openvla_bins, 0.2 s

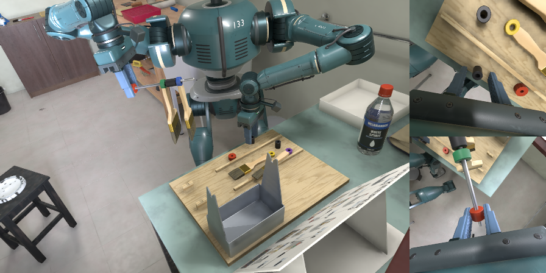R -186 -120 720, 25 79 55, -17 60 -78, 23. L 167 0 999, 13 79 60, -54 57 -62, 42. Base. Camera 1433, -13 -79 -61

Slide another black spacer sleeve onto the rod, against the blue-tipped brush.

128 128 128 128 128 128 0 128 131 130 128 128 128 96 128 128 128
